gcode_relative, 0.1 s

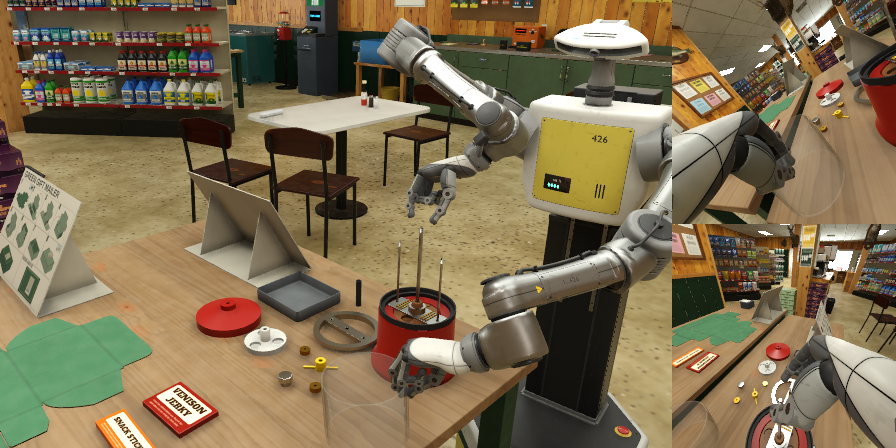R 585 -166 366, 53 -1 -85, -2 -100 0, 22, tips 14 24 134, 17 78 136, 7 47 80, -11 44 72. L 834 -32 135, 12 -34 -93, -32 87 -36, 0, tips 17 -43 133, 25 -57 135, 7 -56 135, -11 -47 60. Base. Camera 1569 411 794, -72 -59 -37, -64 77 0

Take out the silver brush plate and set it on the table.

T1 G91 G1 X0.1 Y-0.4 Z0.0
